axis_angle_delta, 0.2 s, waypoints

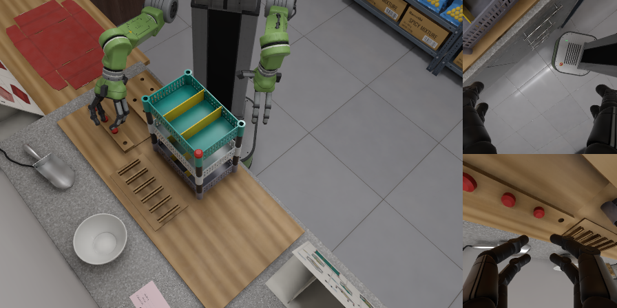R 543 -303 111, 56 -12 -82, 21 98 0, 33, tips 18 -25 146, 18 24 146, -18 24 147, -18 -24 147. L 388 166 131, 1 -7 -100, -99 -15 0, 126, tips 18 91 135, 18 -91 135, -18 -92 135, -18 91 135. Base. Camera 1185 104 1184, -48 0 -88, -12 99 6

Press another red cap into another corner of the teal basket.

right position: -0.3 -0.1 -3.1; rotation: -0.27 0.10 -0.96 0.9; gripper: 3.4; thumb: 0.0 -0.1 0.0; index: 0.0 0.0 0.1; middle: 0.0 0.0 0.0; ring: 0.0 0.0 0.0
left position: 0.0 0.0 0.0; index: 0.0 0.0 0.0; middle: 0.0 0.1 -0.1; ring: 0.0 0.0 0.0
